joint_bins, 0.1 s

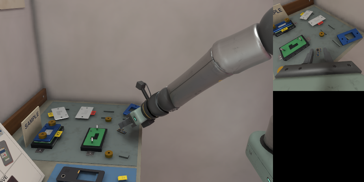R joints -48 50 -59 127 160 19 71, 577 -99 907, 63 -42 -65, -56 -83 -1, 34. Torso joints 515. Base. Camera 523 627 1337, 2 -92 -38, -100 -4 4

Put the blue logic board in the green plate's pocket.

128 128 128 128 128 128 128 79 128 128 128 128
